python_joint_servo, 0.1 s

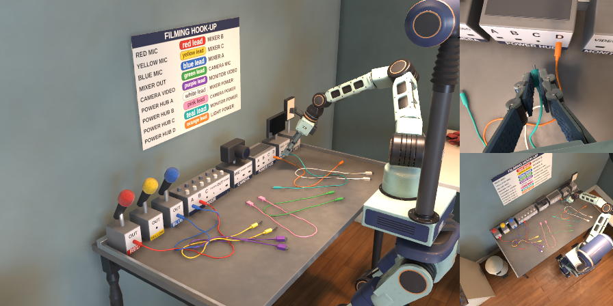R joints 71 57 60 96 -41 33 -26, 609 -222 101, 47 20 -86, 38 -93 -1, 11. Torso joints 333. Base. Camera -370 1453 899, 57 -73 -39, -79 -61 -3
arm.servo_j([1.242, 0.998, 1.051, 1.669, -0.714, 0.583, -0.446])
arm.gripper.move(0.011)
torso.move(0.333)
base.move(0.000, 0.000, 0.000)

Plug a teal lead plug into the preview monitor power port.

arm.servo_j([1.226, 1.010, 0.996, 1.562, -0.721, 0.594, -0.362])
arm.gripper.move(0.000)
